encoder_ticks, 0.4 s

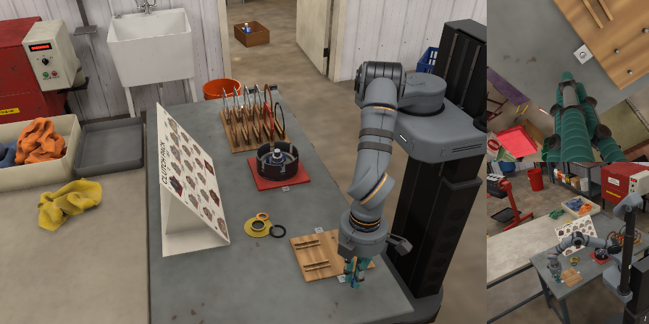R joints -4 -58 58 73 -15 58 43, 433 419 929, 0 0 -100, 6 -100 0, 11. Torso joints 852. Base. Camera 771 960 1753, -13 -79 -60, -98 21 -6
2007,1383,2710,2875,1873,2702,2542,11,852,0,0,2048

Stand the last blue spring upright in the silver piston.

2187,1263,2550,3098,1897,2633,2377,8,852,0,0,2048
